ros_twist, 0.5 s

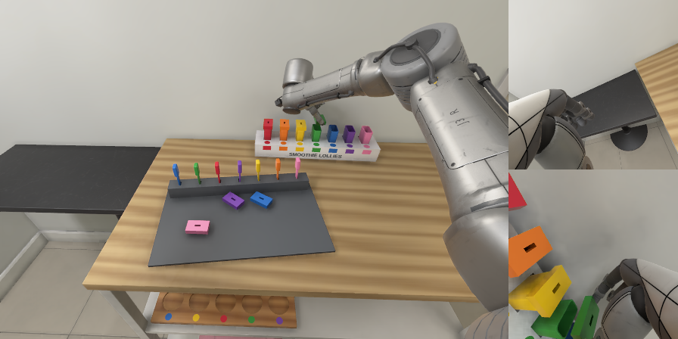R 813 -493 945, -22 -52 -83, 92 -38 0, 34, tips 13 16 134, 19 83 136, 7 49 67, -11 47 60. L 561 353 1128, 0 0 -100, -100 0 0, 104, tips 9 10 133, 25 -112 135, 7 -113 135, -11 -113 131. Base. Head -18 39. Camera 137 -26 1350, 73 -24 -63, -31 -95 0

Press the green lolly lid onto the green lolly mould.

right_twist: {linear: {x: 0.002, y: 0.006, z: -0.014}, angular: {x: -0.03, y: -0.03, z: -0.02}}
right_gripper: {position: 0.019}
right_thumb: {thumb_x: 0.000, thumb_y: 0.000, thumb_z: 0.000}
right_index: {index_x: 0.000, index_y: 0.000, index_z: 0.000}
right_middle: {middle_x: 0.000, middle_y: 0.000, middle_z: 0.000}
right_ring: {ring_x: 0.000, ring_y: 0.000, ring_z: 0.000}
left_twist: {linear: {x: 0.000, y: 0.000, z: 0.000}, angular: {x: 0.00, y: 0.00, z: 0.00}}
left_gripper: {position: 0.104}
left_thumb: {thumb_x: 0.000, thumb_y: 0.000, thumb_z: 0.000}
left_index: {index_x: 0.000, index_y: 0.000, index_z: 0.000}
left_middle: {middle_x: 0.000, middle_y: 0.000, middle_z: 0.000}
left_ring: {ring_x: 0.000, ring_y: 0.000, ring_z: 0.000}
cmd_vel: {linear: {x: 0.000, y: 0.000}, angular: {z: 0.000}}
head: {pan: 0.00, tilt: 0.00}
